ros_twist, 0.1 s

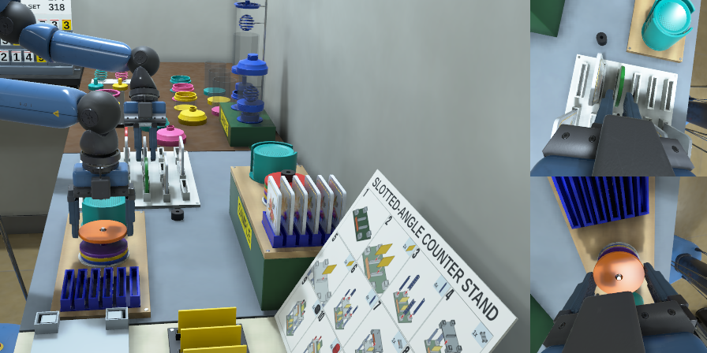R 410 -363 62, 0 0 -100, -100 -1 0, 87. L 498 -33 85, 0 -50 -87, -100 0 0, 22. Base. Camera 463 -1539 630, 19 91 -37, 98 -19 5

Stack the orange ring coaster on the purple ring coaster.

right_twist: {linear: {x: 0.000, y: 0.000, z: -0.056}, angular: {x: 0.00, y: 0.00, z: 0.00}}
right_gripper: {position: 0.077}
left_twist: {linear: {x: 0.002, y: -0.002, z: -0.052}, angular: {x: 0.00, y: 0.00, z: 0.00}}
left_gripper: {position: 0.022}
cmd_vel: {linear: {x: 0.000, y: 0.000}, angular: {z: 0.00}}
